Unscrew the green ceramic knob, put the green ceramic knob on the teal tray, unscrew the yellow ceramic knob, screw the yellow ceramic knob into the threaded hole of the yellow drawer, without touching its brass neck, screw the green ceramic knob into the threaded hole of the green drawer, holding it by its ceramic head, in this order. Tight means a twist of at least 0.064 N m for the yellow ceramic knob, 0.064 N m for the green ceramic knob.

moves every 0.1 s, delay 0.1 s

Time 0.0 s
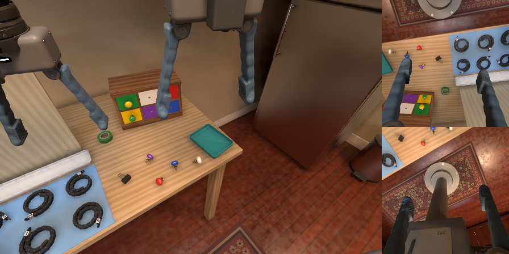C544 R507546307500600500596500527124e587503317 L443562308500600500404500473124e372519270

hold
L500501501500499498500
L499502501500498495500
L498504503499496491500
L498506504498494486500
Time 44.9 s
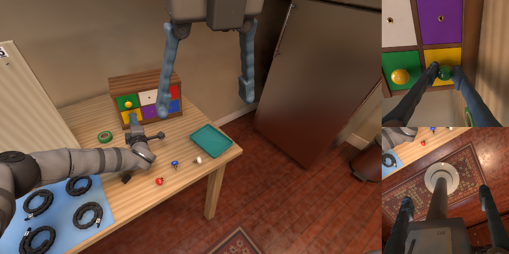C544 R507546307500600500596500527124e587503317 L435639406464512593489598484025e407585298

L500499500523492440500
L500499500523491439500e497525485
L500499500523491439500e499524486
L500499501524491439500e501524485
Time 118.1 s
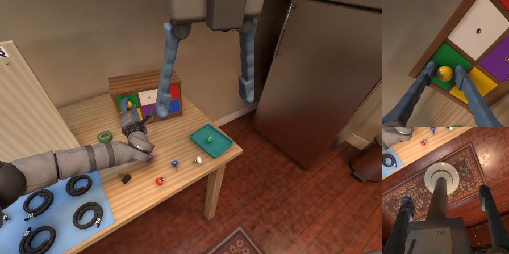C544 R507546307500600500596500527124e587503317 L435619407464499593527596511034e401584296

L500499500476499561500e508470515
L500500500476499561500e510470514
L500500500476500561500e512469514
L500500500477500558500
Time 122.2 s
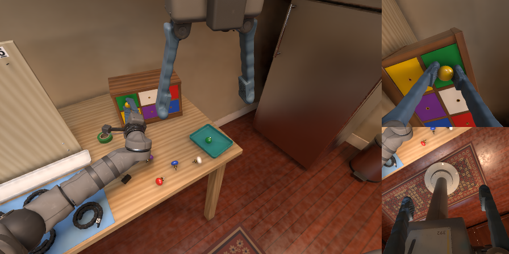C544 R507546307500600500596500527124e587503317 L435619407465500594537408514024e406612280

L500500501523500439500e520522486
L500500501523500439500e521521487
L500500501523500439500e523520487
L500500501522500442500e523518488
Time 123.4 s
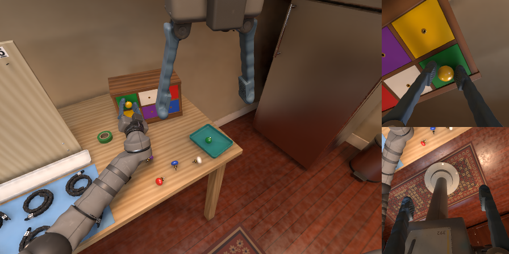C544 R507546307500600500596500527124e587503317 L435619407465500594427438473035e419625272

L500500499479500556500e476482512
L500500500477500561500e475479514
L499500500476500562500e477477515
L499501500476500562500e480477515
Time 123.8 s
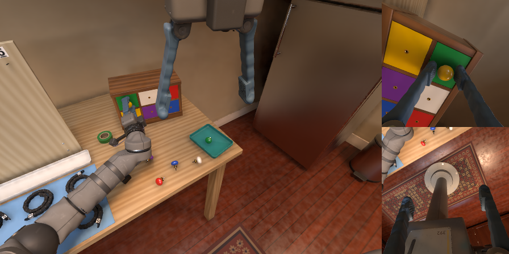C544 R507546307500600500596500527124e587503317 L435619407465500594484401494035e412620275

L500500500476500561500e482476515
L500500500476500561500e485476515
L500500500476500561500e487475516
L500500500476500562500e488475516
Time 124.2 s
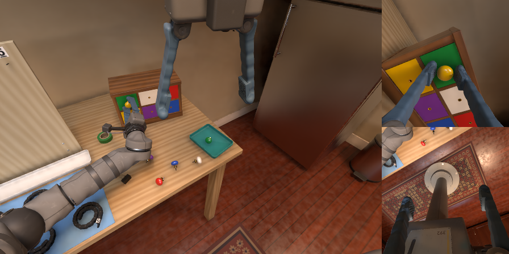C544 R507546307500600500596500527124e587503317 L435619406465501594565428525035e404609282

L500500500476500562500e490474516
L499500500476500562500e492474516
L499500500476500561500e494473516
L499500500476500561500e495472516
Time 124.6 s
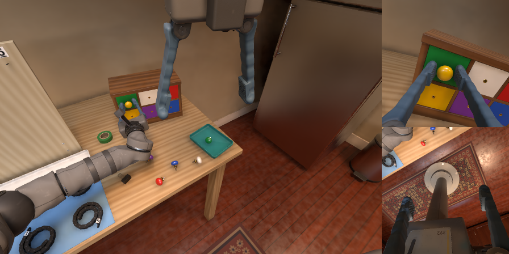C544 R507546307500600500596500527124e587503317 L435619406464500593593493536035e402602286

L500500500476500561500e498472516
L500500500476500561500e499472516
L501500500476500561500e501472516
L500500500476500561500e503471515
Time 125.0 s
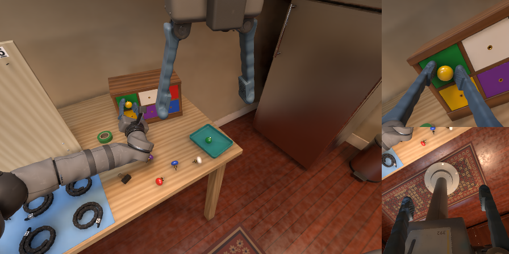C544 R507546307500600500596500527124e587503317 L435619406464500593568568526035e400592292

L500500500476500562500e505471515
L499499500476500562500e506470515
L500500500476500561500e509470515
L500500500476500561500e511470515
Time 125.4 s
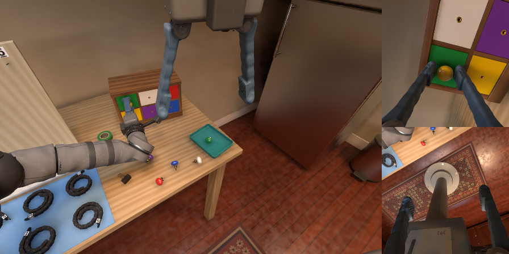C544 R507546307500600500596500527124e587503317 L435619406464499593498600500035e402582297

L500500500476499561500e513470514
L500499500478499558500e515472513
L500499500485499540500
L500500501492500519500
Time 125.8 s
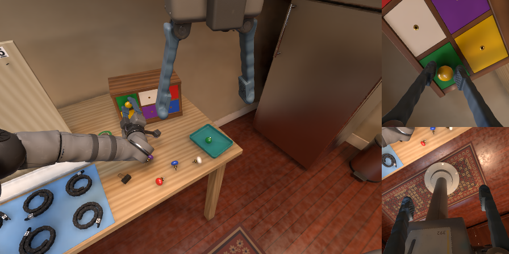C544 R507546307500600500596500527124e587503317 L435619406465498594428565474035e407569303

hold
L500500500499500500484
hold
hold
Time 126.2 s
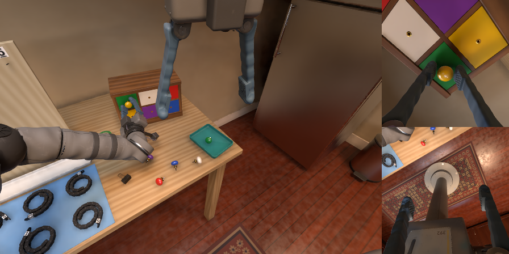C544 R507546307500600500596500527124e587503317 L435619406465499594426561472035e407568303

hold
hold
hold
L500500500500500500493
L500500500500500500504
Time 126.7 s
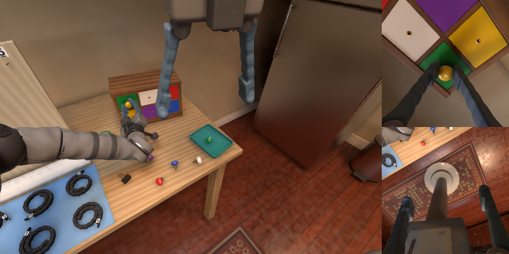C544 R507546307500600500596500527124e587503317 L435619406465499594426561472024e407568303

hold
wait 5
L500500501508500479500
L500500501516500457500
L500500501522500442500
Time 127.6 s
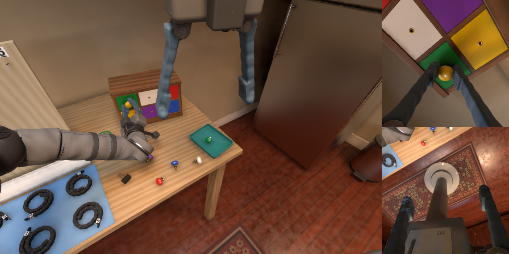C544 R507546307500600500596500527124e587503317 L435619406464500593442578478024e405572302

L500500501523500439500
L500500501524500439500e492529487
L500500501524500439500
L500500501524500439500
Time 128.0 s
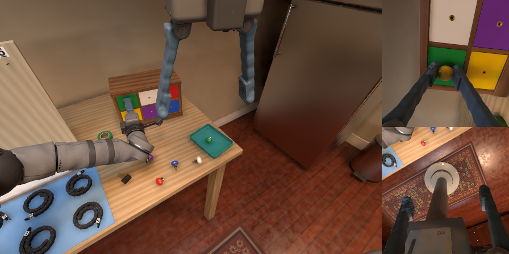C544 R507546307500600500596500526124e587503317 L435619406464500593514599506024e401582297

L500500501523500439500
L500500501523500439500
L500500501523500439500e501527486
L500500501523500439500e503526487
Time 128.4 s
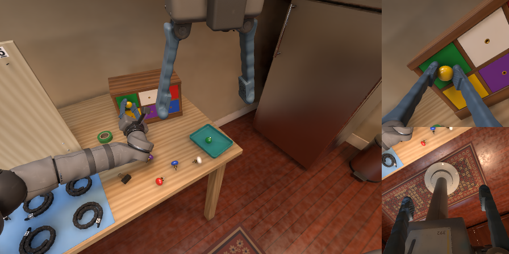C544 R507546307500600500596500527124e587503317 L435619406464500593572564527024e400591292

L500500501523500438500e504525486
L500500501524500438500e506526486
L500500501524500439500
L500500501523499439500
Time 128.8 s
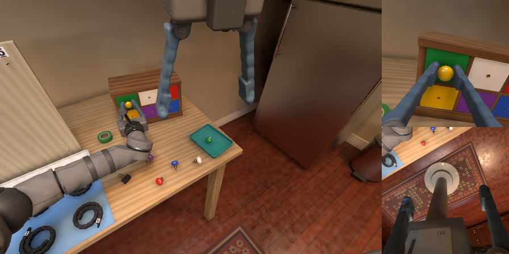C544 R507546307500600500596500527124e587503317 L435619406465501594593486535024e401600287

L500500501523500439500
L500500501523500438500e513524486
L500500501523500439500e514523486
L500500501523500439500e516522487
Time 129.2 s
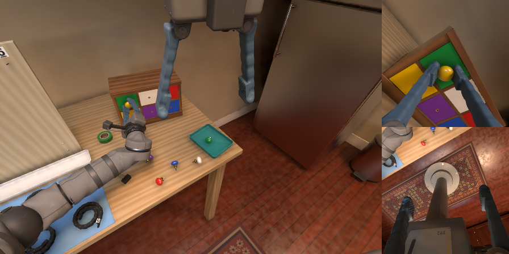C544 R507546307500600500596500527124e587503317 L435619406465500594553418520024e405610281

L500500501523500439500e518522486
L500500501523500438500e520522487
L500500501523500438500e522521487
L500500501523500438500e524520487
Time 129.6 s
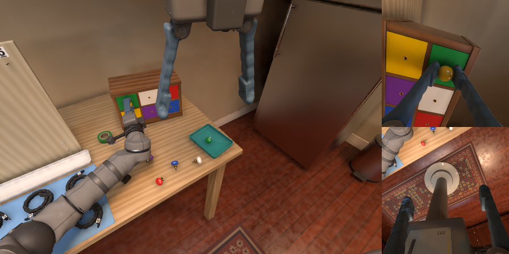C544 R507546307500600500596500527124e587503317 L435619406466500594480402492023e411618276

L500500501521500442500e524517489
L500500500515500459500e518512492
L500500500508500478511e510506497
Le503501500
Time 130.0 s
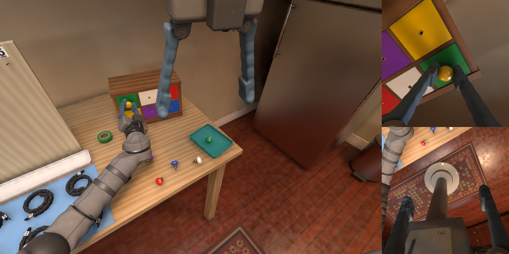C544 R507546308500600500596500526124e587503317 L435619406465499594426439472023e419625271

hold
hold
hold
hold
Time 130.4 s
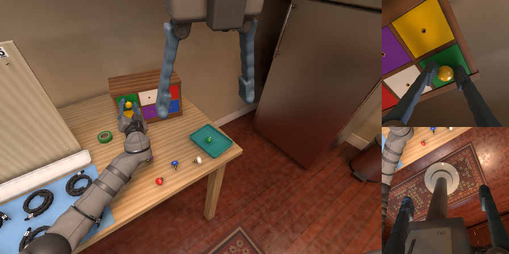C544 R507546307500600500596500527124e587503317 L435619406465499594425440472035e419625271

L500500500498500503500
L500500500492500521500
L500500500484500542500
L500501500479500556500e478482513
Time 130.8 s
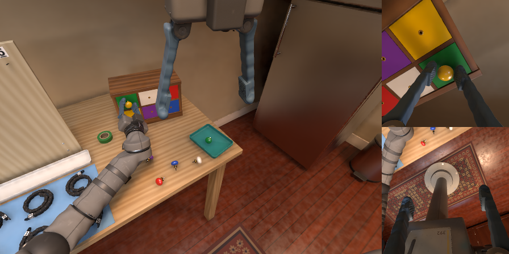C544 R507546307500600500596500527124e587503317 L435619406465500594441423478035e417624273

L500500500477500561500e477479515
L499501500476500562500e478477515
L499501500476499562500e481477515
L500500500476500561500e483476515
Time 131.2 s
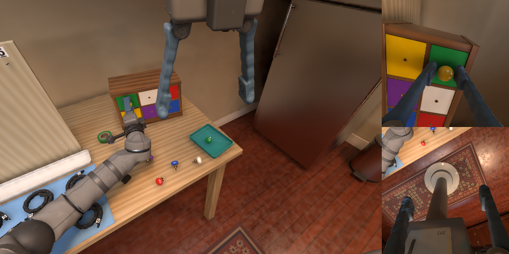C544 R507546307500600500596500527124e587503317 L435619406465500594513401505035e409616278

L500500500476500561500e485476515
L500500500476500561500e486475515
L500500500476500562500e488474516
L500500500476500562500e490474516
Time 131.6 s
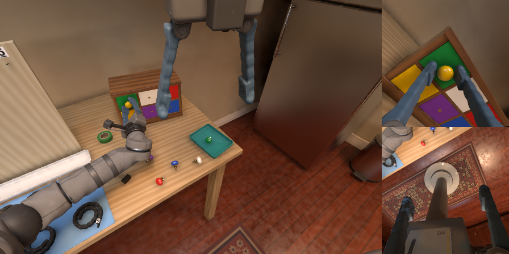C544 R507546307500600500596500527124e587503317 L435619406465500594571435527035e404609282

L500500500476500561500e492474516
L499500500476500561500e494473516
L499500500476500561500e495472516
L500500500476500562500e497472516
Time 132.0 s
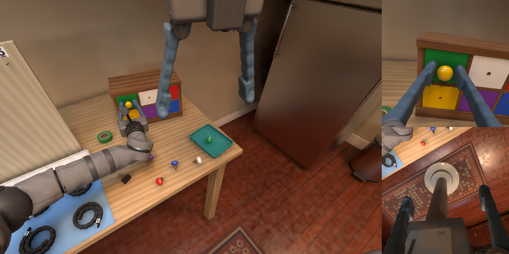C544 R507546307500600500596500527124e587503317 L435619406464500593591523535035e401597289

L500500500476500562500e499472516
L500499501476500561500e501472516
L500500501476500561500e503471515
L500500500476500561500e505471515
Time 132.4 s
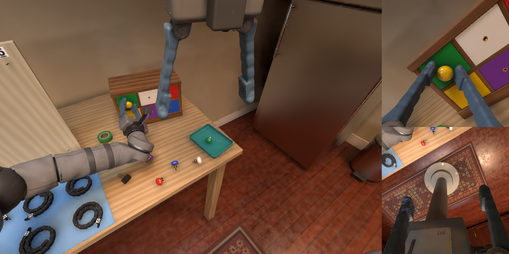C544 R507546307500600500596500527124e587503317 L435619406464500593553582521035e400590293

L500500500476500561500e506470515
L500499500476500561500e508470515
L500499500476499561500e511470515
L500500500476499562500e513470514
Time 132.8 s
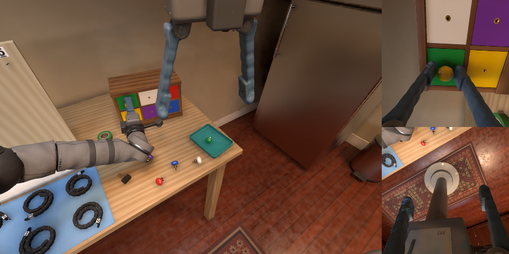C544 R507546307500600500596500527124e587503317 L435619406464499593470595489035e403576300

L500500500478500558500e515471513
L500500500484500540500
hold
hold
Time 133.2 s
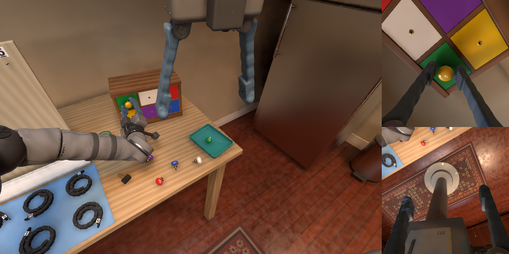C544 R507546307500600500596500527124e587503317 L435619406465499594426562473035e407569303

L500500500500499500484
L500500500
L500500500500500500500
hold
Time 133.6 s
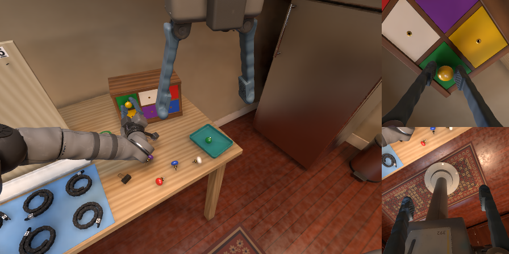C544 R507546307500600500596500527124e587503317 L435619406464499593426561472025e407568303

hold
hold
L500500500500500500493
L500500500500500500504
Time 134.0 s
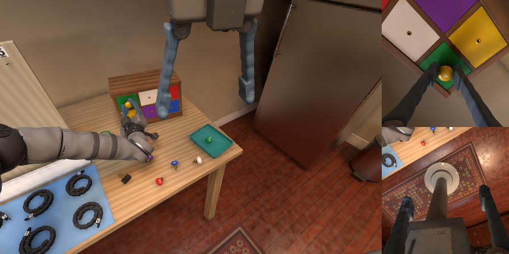C544 R507546307500600500596500526124e587503317 L435619406464499593426561472024e407568303

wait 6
L500500501508500478500
L500500501516500457500
L500500501522500442500
L500500501523500440500
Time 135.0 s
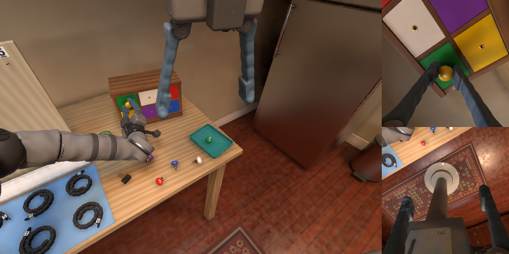C544 R507546307500600500596500527124e587503317 L435619406464500593450584481024e404574301

L500500501524500439500
L500500501524500439500e493528487
L500500501524500439500
L500500501523500439500
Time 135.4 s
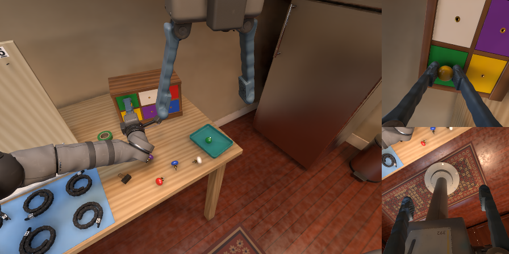C544 R507546307500600500596500526124e587503317 L435619406464500593524597509024e401585295

L500500501523500438500
L500500501524500438500e501528486
L500500501524500439500e503527486
L500500501523500439500e504526486
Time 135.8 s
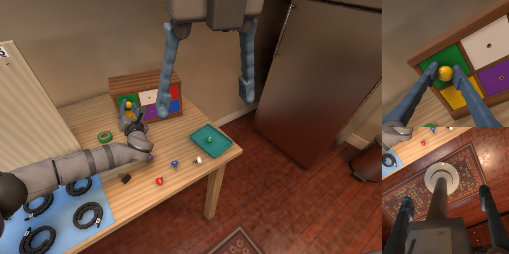C544 R507546307500600500596500527124e587503317 L435619406464500593583546531024e400595290

L500500501523500439500e506527485
L500500501523500439500e508527485
L500500501523499439500e510526486
L500500501523499438500e512525486
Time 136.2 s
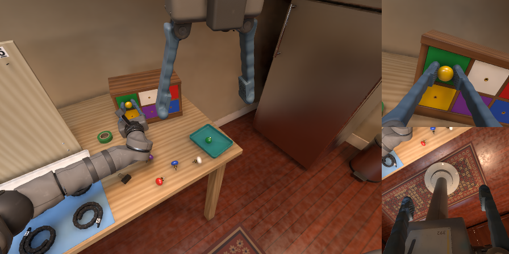C544 R507546307500600500596500527124e587503317 L435619406465501594588467533024e402605284

L500500501523500438500e513525486
L500500501523500439500e514524485
L500500501523500439500e516524486
L500500501523500439500e519523486
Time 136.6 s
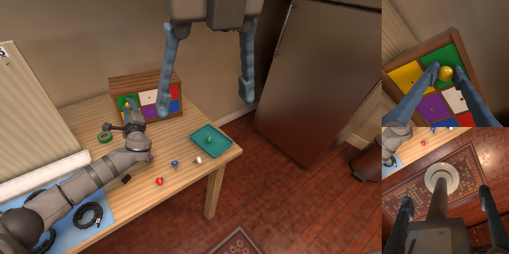C544 R507546307500600500596500527124e587503317 L435619406465500594537408514024e407614279

L500500501523500438500e520522487
L500500501523500438500e522521487
L500500501523499438500e524520488
L500500501522499442500e524517489
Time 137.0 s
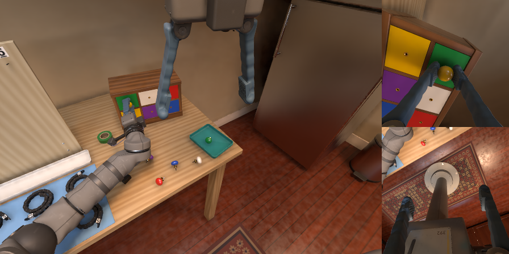C544 R507546307500600500596500527124e587503317 L435619406466500594461409486023e415622273

L500500501515500459500e518512492
L500500501508500478511e510506496
hold
hold
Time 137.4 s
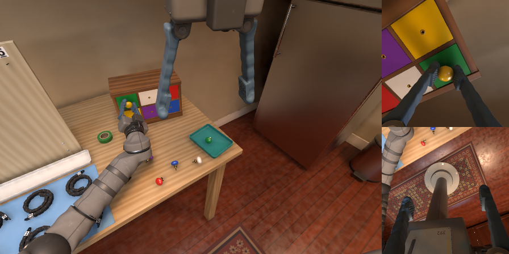C544 R507546307500600500596500527124e587503317 L435619406465499594426439472023e419625271

hold
L501500499498500504500
L501500499492500522500
L500500500484500542500
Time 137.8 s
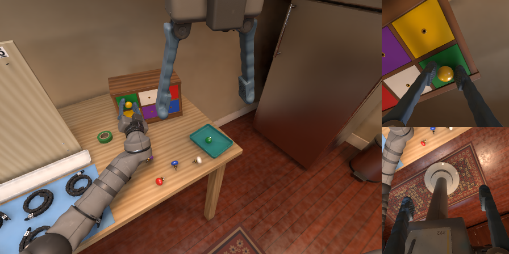C544 R507546307500600500596500527124e587503317 L435619406465500594427438473035e419625272

L499501500479500556500e476482513
L500501500476500560500e475478515
L500500500476500561500
L500500500476500562500
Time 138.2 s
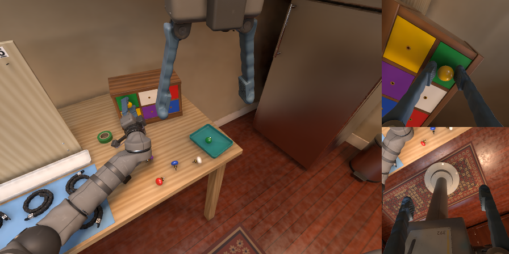C544 R507546307500600500596500527124e587503317 L435619406465500594474404490035e412620275

L500500500476500562500
L499500500476500562500e484475515
L500500500476500561500e485474516
L499500500476500561500e487473516
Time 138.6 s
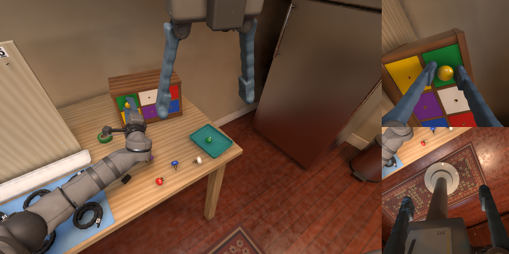C544 R507546307500600500596500527124e587503317 L435619406465500594550415519035e406612280

L500500500476500561500e490474516
L500500500476500561500e492473516
L499500500476500562500e494473516
L499500500476500562500e495472516
